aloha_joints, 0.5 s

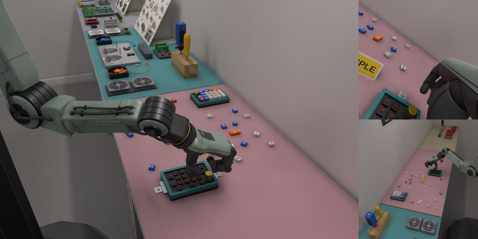R joints 12 11 92 26 -68 -38, 649 -12 47, 9 5 -99, 90 41 10, 33, tips 20 20 133, 21 93 135, 8 52 89, -13 48 80. Torso joints 764. Base. Camera 647 -620 603, -12 83 -54, 99 14 0
[0.203, 0.187, 1.601, 0.452, -1.186, -0.671, 0.29, 0.020, 0.020, 0.133, 0.021, 0.093, 0.135, 0.008, 0.052, 0.089, -0.013, 0.048, 0.080, 0.764, 0.000, 0.000, 0.000]

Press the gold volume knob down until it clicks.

[0.183, 0.210, 1.572, 0.441, -1.174, -0.654, 0.29, 0.020, 0.020, 0.134, 0.021, 0.093, 0.135, 0.008, 0.052, 0.089, -0.013, 0.049, 0.079, 0.764, 0.000, 0.000, 0.000]
